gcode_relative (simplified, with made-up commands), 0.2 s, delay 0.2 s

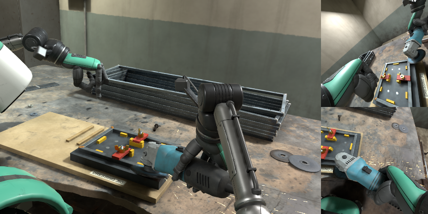R 501 -240 128, -37 34 -86, 89 -15 -44, 27, tips 24 29 122, 19 78 124, 5 64 124, -12 64 120, -27 68 109. L 582 111 216, 24 -24 -94, -69 64 -34, 0, tips 21 -44 80, 18 -45 124, 6 -44 74, -10 -40 66, -23 -38 60. Base. Camera 6 -509 500, 77 53 -35, 59 -80 7

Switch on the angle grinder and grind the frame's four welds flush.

T1 G91 G1 X0.0 Y0.0 Z0.0 A0.0 B0.0 C0.0 S11.8
